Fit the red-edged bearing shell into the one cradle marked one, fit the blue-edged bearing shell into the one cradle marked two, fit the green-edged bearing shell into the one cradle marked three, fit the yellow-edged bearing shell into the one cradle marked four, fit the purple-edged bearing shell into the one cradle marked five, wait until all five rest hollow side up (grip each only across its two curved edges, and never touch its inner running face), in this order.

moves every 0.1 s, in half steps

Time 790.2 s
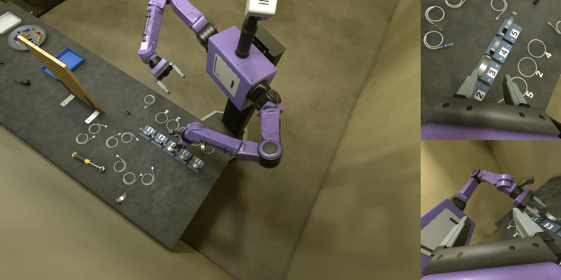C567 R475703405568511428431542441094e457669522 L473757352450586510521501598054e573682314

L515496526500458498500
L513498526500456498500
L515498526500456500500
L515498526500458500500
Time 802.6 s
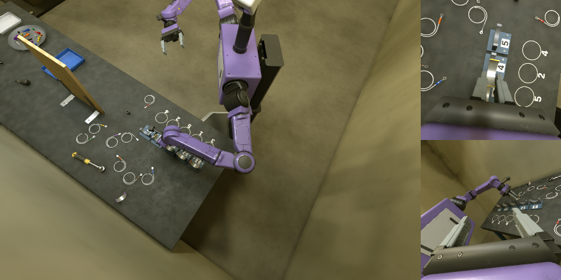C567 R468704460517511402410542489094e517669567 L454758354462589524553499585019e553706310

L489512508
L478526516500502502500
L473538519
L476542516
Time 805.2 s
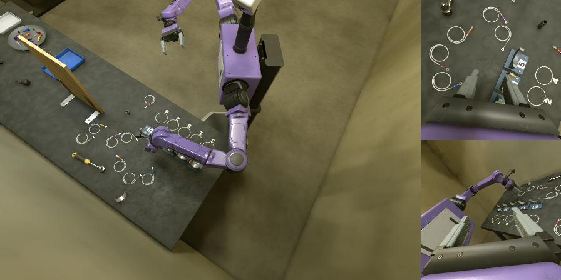C567 R468704460516511402410542489094e517669567 L439754346456588515531500595054e543699309

L433496439500456502500
L436498434500456502500
L443500427501458504500
L450502421499458504500
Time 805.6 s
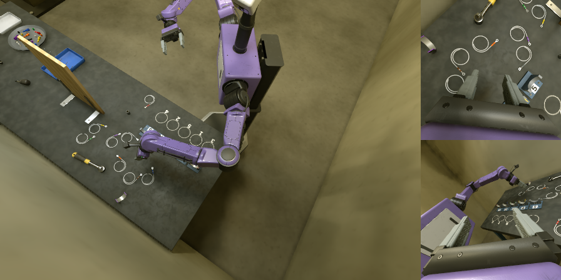C567 R468704460516511402410542489094e517669567 L427753333452588502503499600054e534692311

L457502418499456504500
L465500415498456502500
L474500411498456502500
L480500408498456502500
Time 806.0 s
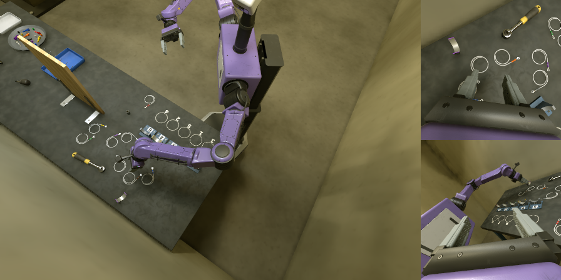C567 R468704460516511402410542489094e518669567 L420754315453587487472499596054e528689312

L488504407498456502500
L490510408498458502500
L491520410498458502500
L487528415496458503500
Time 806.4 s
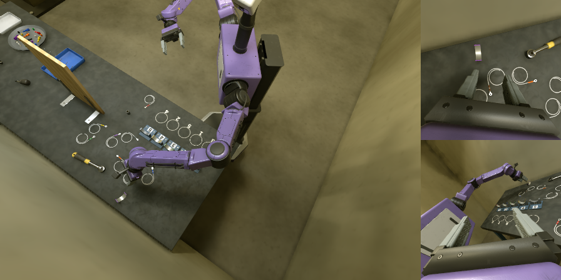C567 R468704460516511402410542489094e517669567 L418755300456587475450499586054e524688314

L485544425496460503500
L484554440496464503500
L485554460498476500500
L488546476
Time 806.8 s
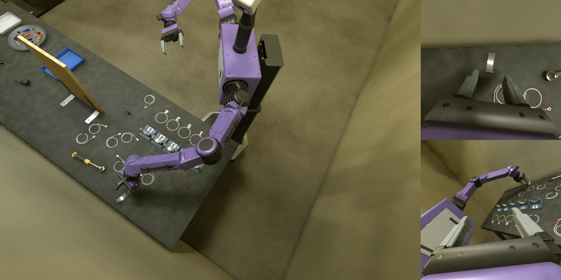C567 R468704460516511402410542489094e518669567 L415765288463586464431500572054e515689317

L492528489
hold
hold
hold
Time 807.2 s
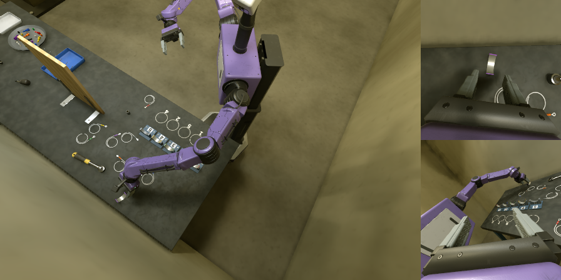C567 R468704460517511402410542489094e517669567 L414768287463586464431500572054e512690319

hold
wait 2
L495514493
L488528488500498502487
L483540483
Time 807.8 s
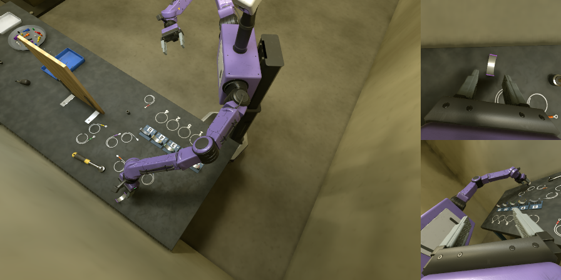C567 R468704460516511402410542489094e517669567 L413770286463586464430500572041e510692319

L483540483500498502492
L485534484500500500500
L488526488
L493516493
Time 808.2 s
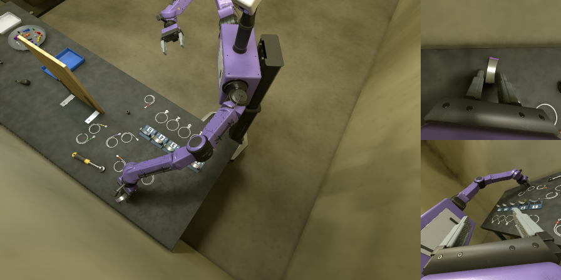C567 R468704460516511402410542489094e517669567 L411776283463586464430500571033e505696323

hold
hold
L502498500498500500479
hold
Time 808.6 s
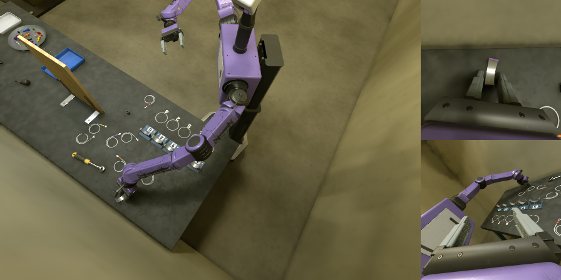C567 R468704460517511402410542489094e517669567 L410778283463585464430500571025e504697323

hold
L500500500
hold
L500500500500500500492
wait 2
L500476502
L501450504500502500500
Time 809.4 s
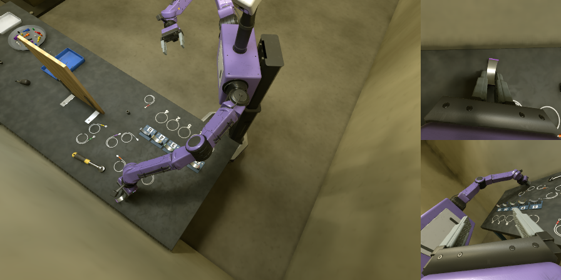C567 R468704460517511402410542489094e517669567 L410777283463585463430500572019e505696323

L505422517502510500500
L510410533500520500500
L517416552500532500500
L521432565500540500500
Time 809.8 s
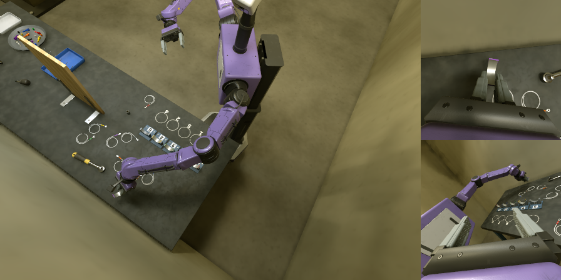C567 R468704460517511402410542489094e517669567 L411761288458585468439500579019e513689318

L524450577502544500500
L525464585502544500500
L528476591500544500500
L530486592500546500500
